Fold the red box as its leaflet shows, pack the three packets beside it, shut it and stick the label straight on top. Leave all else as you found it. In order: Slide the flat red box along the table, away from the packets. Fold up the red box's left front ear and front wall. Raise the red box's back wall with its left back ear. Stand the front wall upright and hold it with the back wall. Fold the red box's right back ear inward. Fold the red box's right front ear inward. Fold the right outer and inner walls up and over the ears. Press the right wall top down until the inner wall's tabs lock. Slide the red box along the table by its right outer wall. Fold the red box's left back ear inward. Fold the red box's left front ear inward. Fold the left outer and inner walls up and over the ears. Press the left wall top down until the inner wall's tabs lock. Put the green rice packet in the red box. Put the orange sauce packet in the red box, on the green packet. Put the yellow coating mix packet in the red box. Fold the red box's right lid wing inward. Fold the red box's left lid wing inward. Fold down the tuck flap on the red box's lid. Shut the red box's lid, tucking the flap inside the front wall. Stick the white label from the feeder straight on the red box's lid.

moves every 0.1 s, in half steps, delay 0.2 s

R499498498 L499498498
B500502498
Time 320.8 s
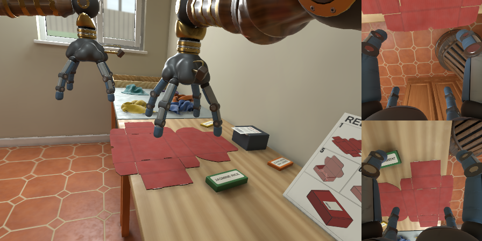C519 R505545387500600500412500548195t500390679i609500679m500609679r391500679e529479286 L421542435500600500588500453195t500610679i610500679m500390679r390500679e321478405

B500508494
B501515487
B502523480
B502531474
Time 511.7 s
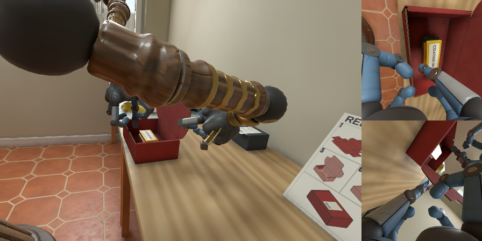C519 R519560415457553573489417554014t500500679i535500632m500534632r466500632e462496310 L463574436530594514531476592015t500500679i534500632m500466632r466500632e418451510

R498498499 L496570499
L498554499
L498536499
L496518499500500500500
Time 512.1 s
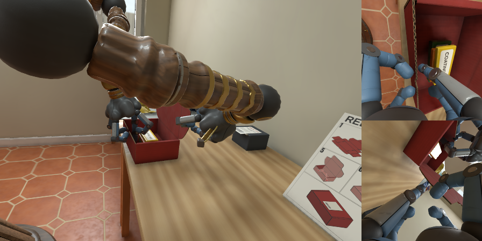C519 R519560416457553573489417554014t500500679i535500632m500534632r466500632e462497310 L463588436531594514531476592015t500500679i534500632m500466632r466500632e418462508

L496516499
hold
hold
hold
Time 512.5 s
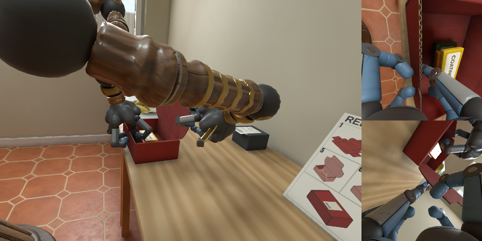C519 R518559416457553573489416554014t500500679i535500632m500534632r466500632e462497311 L463590436532594515531475592014t500500679i534500632m500466632r466500632e418462507

hold
hold
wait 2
R480496482502500501500
R462496466505502504500e478522446 Lt500501501
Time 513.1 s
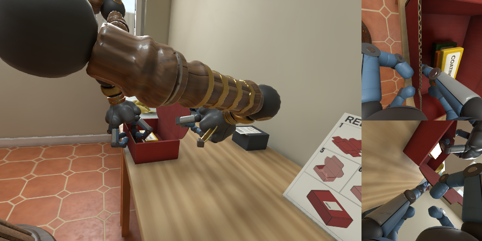C519 R519560416457553573489416554014t500500679i535500632m500534632r466500632e462497311 L463590437532594515531475592014t500500678i534500632m500466632r466500632e418462507

R453498468509510505500e463536425
R450498478511518505500t500499500e448548419
R450498486511524505500
R454496495509524505500t500499500 Lt500502501
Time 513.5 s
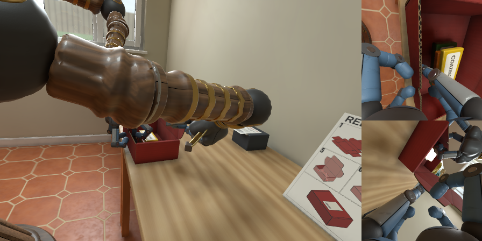C519 R508559410464547581497413549015t500499679i535500632m500534632r466500632e454504294 L463590436532594515531475592014t500500679i534500632m500466632r466500632e418462507

R457492506509524507500t500501499
R460490516510524507500
R463488521511526505500e444542472
R465486528511528505500t500502499e444538476
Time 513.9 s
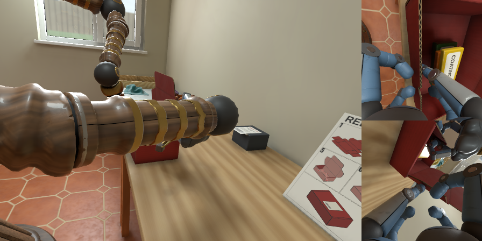C519 R501558410477541588508410543015t500499679i535500632m500534632r466500632e439515281 L463590436532594515531475592014t500500679i534500632m500466632r466500632e418462507

R472486534510528507500e449536488
R480488540511528505500e457536498 Lt500502500
R489488545512528503500e462534504
R495488548512530501500e466532511
